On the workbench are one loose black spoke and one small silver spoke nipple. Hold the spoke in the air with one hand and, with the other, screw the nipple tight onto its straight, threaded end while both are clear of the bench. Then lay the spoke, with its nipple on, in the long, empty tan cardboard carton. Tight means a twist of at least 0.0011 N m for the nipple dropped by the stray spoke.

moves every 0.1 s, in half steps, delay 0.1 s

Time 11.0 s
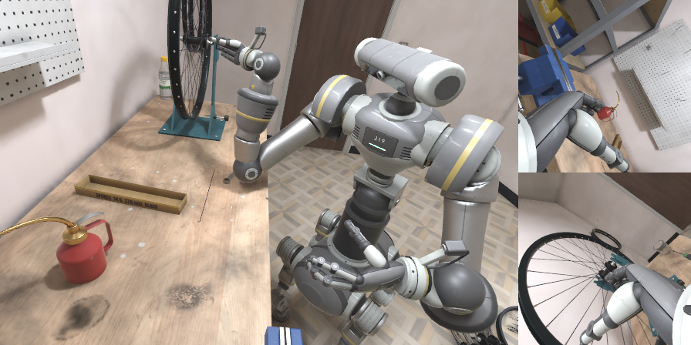C533 R471533475403483516514513598081t513490603i518589604m503590605r489590602l476588586e505617433 L542583328429484568570475567081t513510603i518411604m503411605r489410602l476412586e638638347

hold
R504492503e504492499 L502488502e510488492
R507474508498500502500e515474499 L504468503498500502500e524460485
R509458508497500504500e528460502 L505452505497500504500e532438484
R505454503e538458502 L505454503e531432490
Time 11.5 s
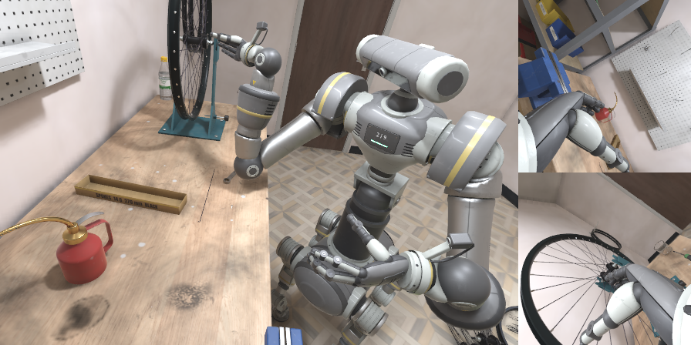C533 R472528476403482516514515598081t513490603i518589604m503590605r489590602l476588586e506613433 L542577328429484568570477568081t513510603i518411604m503411605r489410602l476412586e641634345

R496466497e543466501 L498470498e527438498
R490482490503500496500e535480497 L493490494503500496500e521454496
R490500490503500496500e520496494 L495506495503500496500e513478495
Re505502495 Le507496495
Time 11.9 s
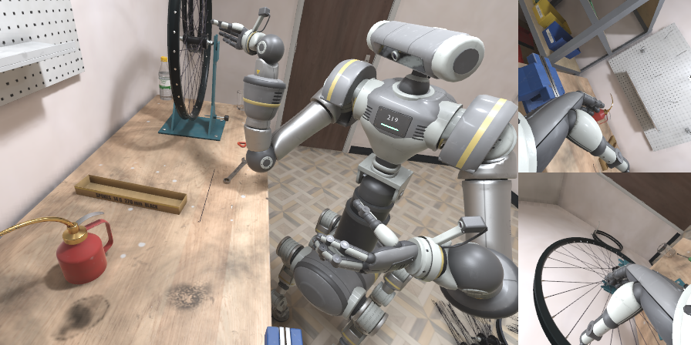C533 R472522475403482516514514598081t513490603i518589604m503590605r489590602l476588586e515606433 L542572329429484568570476567081t513510603i518411604m503411605r489410602l476412586e647620344

hold
hold
L502496502
hold
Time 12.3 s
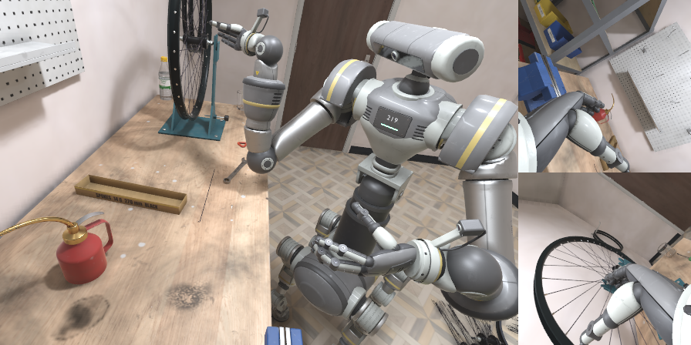C533 R471523475403483516514514598081t513490603i518589604m503590605r489590602l476588586e515606433 L542572328429484568570476567081t513510603i518411604m503411605r489410602l476412586e648620343

Li499500500m500508500r500503501
Li497500500m500529494r500520500l501510505
Li496500500m501546476r501549484l504536503
Li496500500m502542464r502551462l506553484
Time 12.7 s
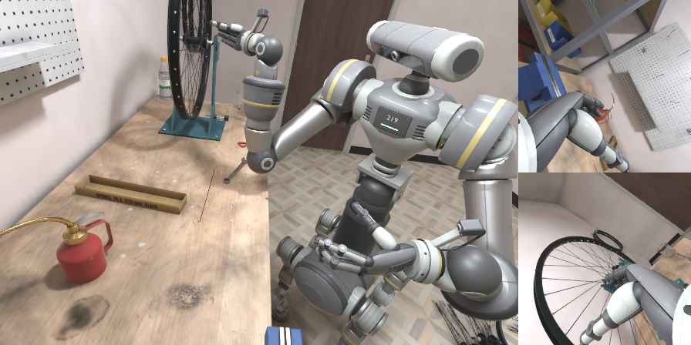C533 R471523475403483516514513598081t513490603i518589604m503590605r489590602l476588586e515606433 L542572328429484568570476567077t513510603i516411604m503430603r489423603l477418589e648620343

Lm502523468r502533458l504542462
Lm501507482r501510472l502518463
Lm500502493l501502481
Lm500500495r500500497l500500494
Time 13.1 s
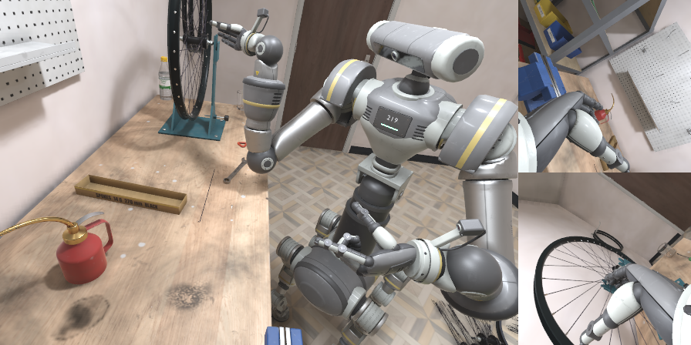C533 R471523475403483516514513598081t513490603i518589604m503590605r489590602l476588586e515606433 L542572328429484568570476567060t513511603i513412604m505463566r491467560l482468554e647620343

Lr500500498l500500498
Ri499500500m500492500r500497501
Ri497500500m500471494r500480500l501490505 Lr500500498l500500499
Ri496500500m501454476r501451484l504464503 Ll500500499
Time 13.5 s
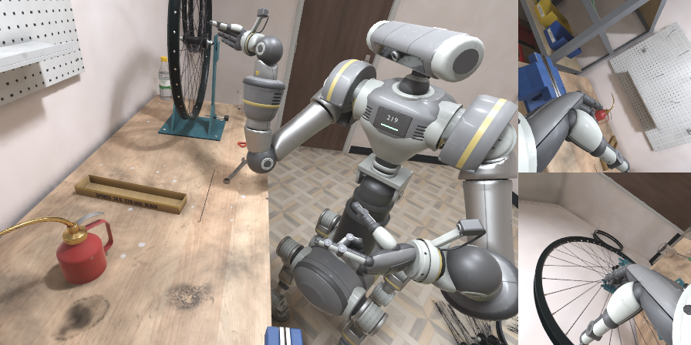C533 R471523475403483516514513598081t513490603i517589604m503585605r489588603l476588586e515606433 L542572328429484568570476567060t513511603i513412604m505463563r491467558l482467551e647620343

Ri496500500m502458464r502449462l506447484
Rm502477467r502468457l505458462 Lr500499499
Rr501490472l502482463
Rm500498493l500498479
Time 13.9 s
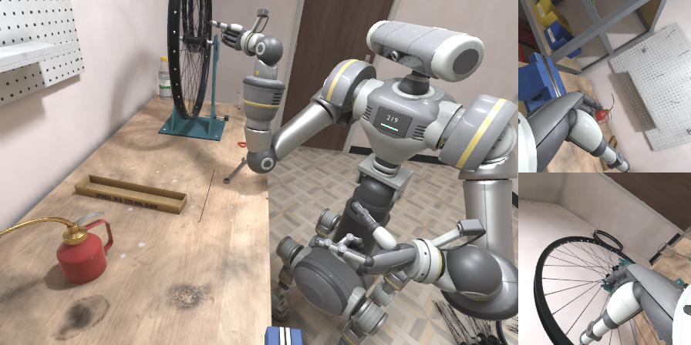C533 R471523475403483516514513598061t513490603i513588604m505537569r491533564l482532563e515606433 L542572328429484568570476567061t513511603i513412604m505463563r491467556l482467551e647620343

Rm500500496r500500498l500501493
R500496498502502500500t500502501i500497501m500500497r500501496
R506488493504508499500t500505501i500494501e488496516
R513478488508514500500t500508500i500491497
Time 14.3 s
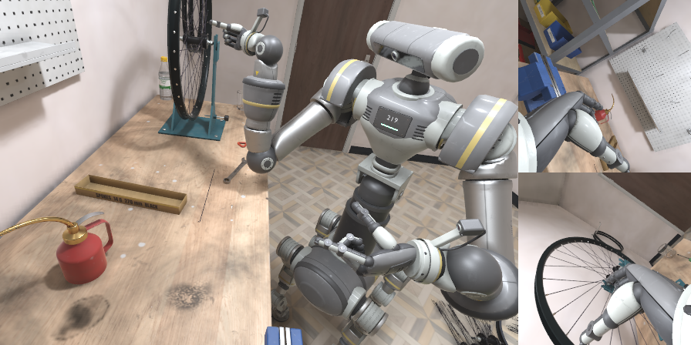C533 R471522474403482517515512598059t513490603i513586605m505537563r491534557l482533551e515606433 L542572328429484568570476567061t513511603i513412604m505463563r491466556l482467551e647620343

R520466482512522501500t500510496i500490492
R528458475514528501500t500510494i500492489
R533456470516530501500i500494488
R537458469518532504500i501493493
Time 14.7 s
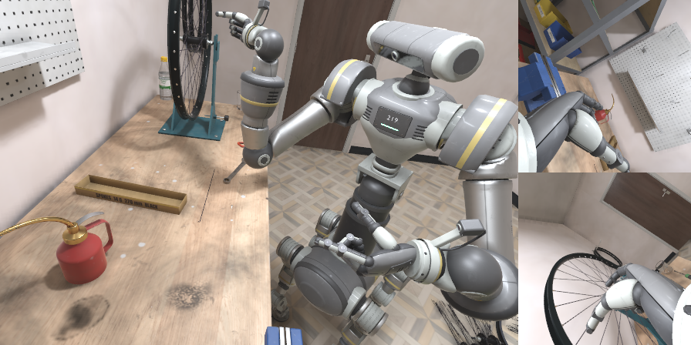C533 R477514470408480533533503594036t515506603i513572597m505537563r491534556l482533550e512603434 L542572328429484568570476567061t513511603i513412604m505463563r491466556l482467551e647620343

R540460467517532508500t496494494i501491496
R542462464516532510500t499495490i501490499
R547466463516532510500t499499488i501489500e485484511
R549470461514532511500t500505491e485486513
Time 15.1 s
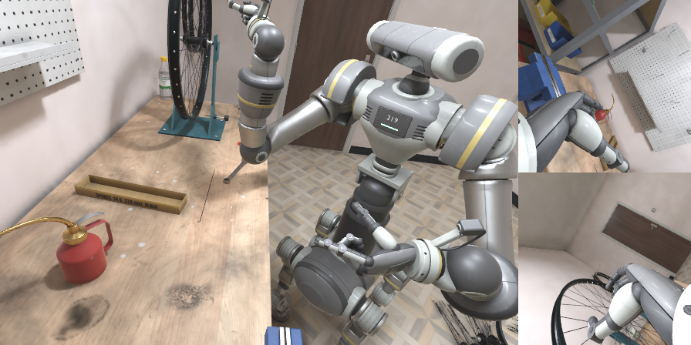C533 R487505463420470551555494583031t513505598i514561591m505537563r491534556l482533550e509599434 L542572328429484568570476567061t513511603i513412604m505463562r491466556l482467551e647620343

R549474459514532513500t500509494
R550476457513532515500t500510497i500496500
R550482455513530517500t501510499
R553486454512530519500t501511500i500498500
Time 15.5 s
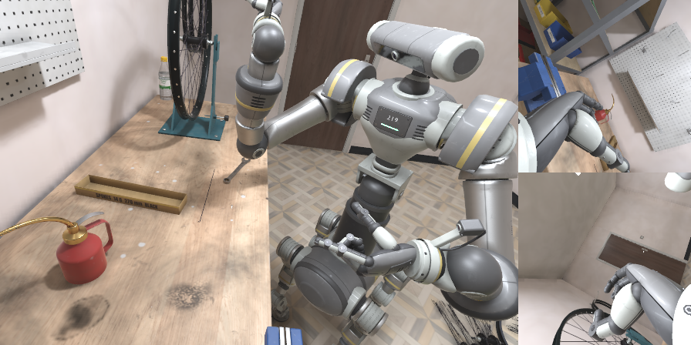C533 R499499455438456565574494567018t513515590i514555592m505537562r491534556l482533550e506596436 L542572328429484568570476567061t513511603i513412604m505463563r491466556l482467551e648620343

R553490454512530521500e487486516
R551494451512528521500t500504498i501492496m500500499r500500499l500500499e484484517
R551498451512528523500t500497500i500499500m501500500r501500500
R551502450510528522500t501499500m500500501r501500500
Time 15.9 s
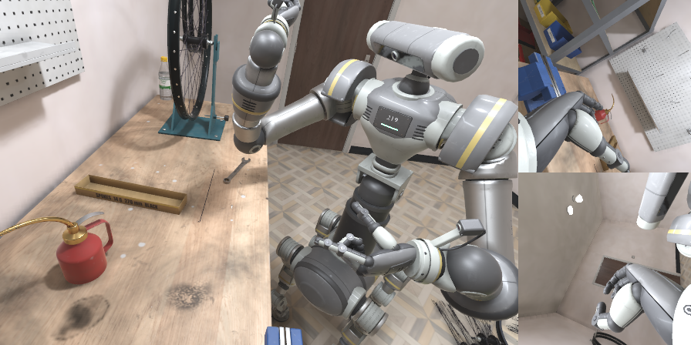C533 R512497444462442572588502548007t514524590i515550590m505536562r491534555l482533550e504593438 L542572328429484568570476567061t513511603i513412604m505463563r491466556l482467551e648620343

R551508450509526524500t501502500i500501501m500500501r500500501
R549512451509524526500t501512496i502491495m500500498r499500498l500500499
R547514451509524526500t500501500i500501500m500500499r499500500l500500501e487482514
R545516450509524526500t500499501e487480516
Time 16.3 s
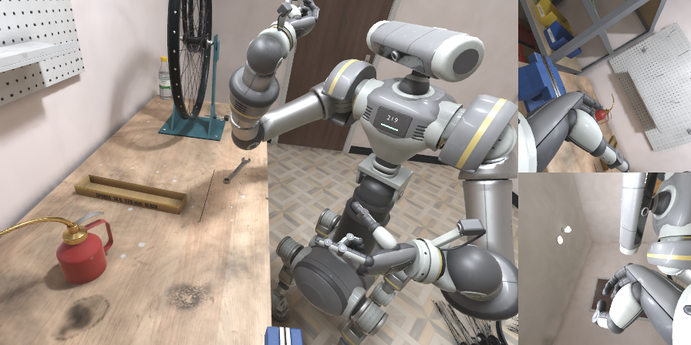C533 R524498433488432573594517531001t515528588i516547589m505536561r492534555l482533549e502590439 L542572328429484568570476567061t513511603i513412604m505463563r491466556l482467551e647620343

R543520452508524528500m500500501r500500501e488480510
R543524452508522530500t500499501e490482508
R540526453506522530500e491480506
R540528455506522530500e491478506
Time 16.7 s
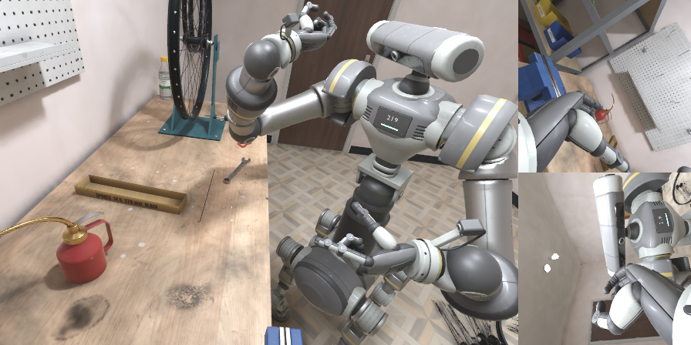C533 R535503422516429568592536516007t515525590i515553591m505536562r491534556l482533550e499586441 L542572328429484568570476567061t513511603i513412604m505463563r491466556l482467551e648620343

R538530457506520530500
R533532458504518531500
R531532458503518533500
R531532460503520533500
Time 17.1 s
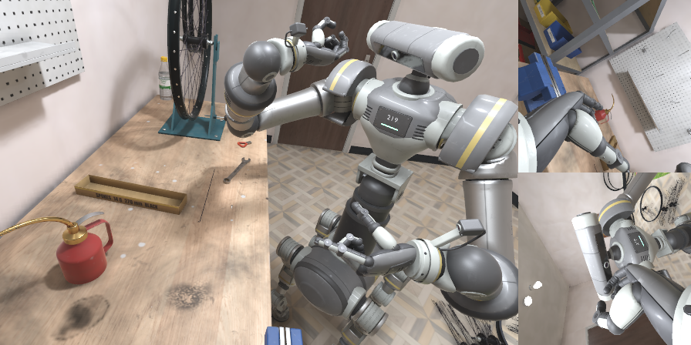C533 R544510413543434562582557504006t515526590i515553591m505536562r491534556l482533550e497582442 L542572328429484568570476567061t513511603i513412604m505463563r491466556l482467551e648620343

R528534463504518531500
R524536462504518531500
R520538461503518533500e486462509
R518538465501516535500e485458511
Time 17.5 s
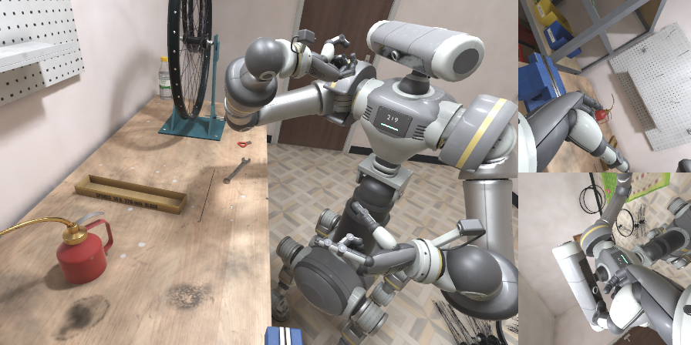C533 R551519404566447553565576495006t515526590i515553591m505536562r491534556l482533550e496577441 L542572328429484568570476567061t513511603i513412604m505463563r491466556l482467551e648620343

R515536468501516535500e493466505
R513538468501516533500e496474501
R509540469501516533500
R505540468499516535500
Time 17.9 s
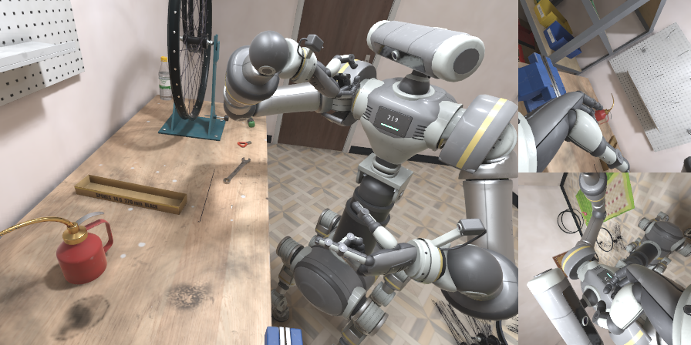C533 R555528396583466544542590489006t515526590i515553591m505536562r491534556l482533550e494569442 L542572328429484568570476567061t513511603i513412604m505463562r491466556l482467551e648620343

R502538470499516535500
R499538473499516535500
R495540474499516535500
R491542476497516532500
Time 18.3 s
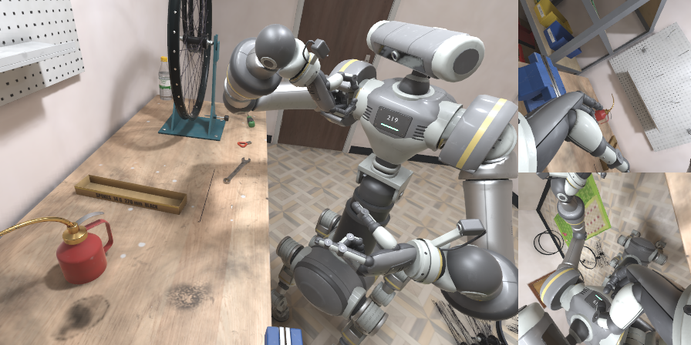C533 R556538389594490533516597484006t515526590i515553591m505536562r491534556l482533550e493564442 L542572328429484568570476567061t513511603i513412604m505463562r491466556l482467551e647620343

R486542477497516534500
R482542480499516535500
R477542481497516534500
R473546482497514534500
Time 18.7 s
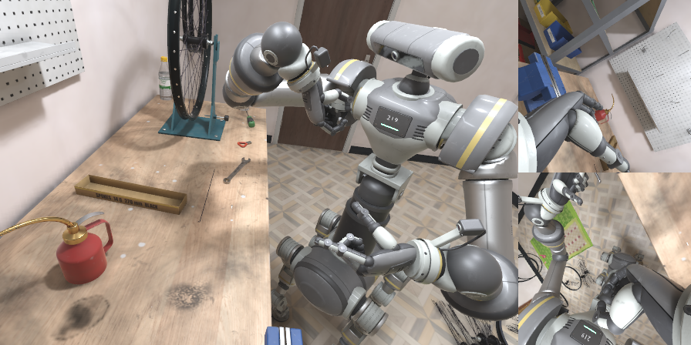C533 R552548384596516522488598481006t515526590i515553591m505536562r491534556l482533550e492560443 L542572328429484568570476567061t513511603i513412604m505463562r491466556l482467551e647620343

R470546486497514534500e497482516
R466548489497514534500
R461550492497514534500
R456552495499514535500
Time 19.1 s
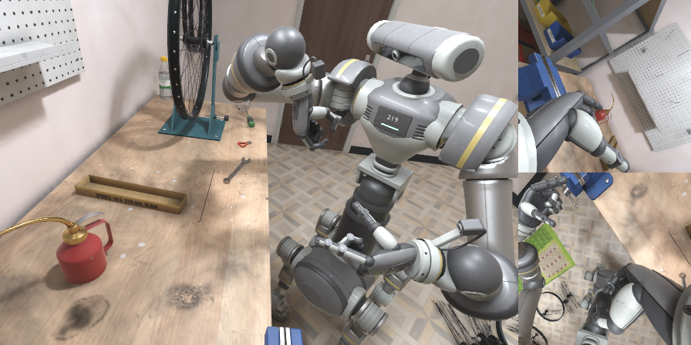C533 R545560380591541511461590481006t515526590i515553591m505536562r491534556l482533550e492557446 L542572328429484568570476567061t513511603i513412604m505463562r491466556l482467551e648620343

R451552498498514536500
R450554504498512536500
R447556509498510536500e494486538
R444560513499510535500e495482542
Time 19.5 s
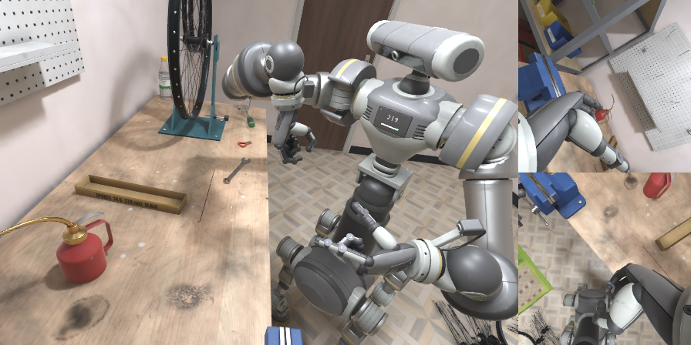C533 R534573380577564502437576485006t515526590i515553591m505536562r491534556l482533550e491557451 L542572328429484568570476567061t513511603i513412604m505463562r491466556l482467551e648620343

R441560520501510535500e496494540
R439560526500508537500
R440562530500506537500
R443564539502506537500
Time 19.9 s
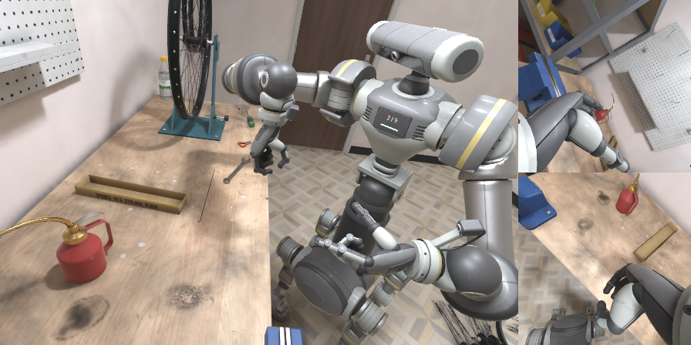C533 R519587384556583497418556489006t515526590i515553591m505536562r491534556l482533550e489556461 L542572328429484568570476567061t513511603i513412604m505463562r491466556l482467551e647620343

R443562545502504537500
R446562552502500537500
R451562557504498538500
R458560565504498538500
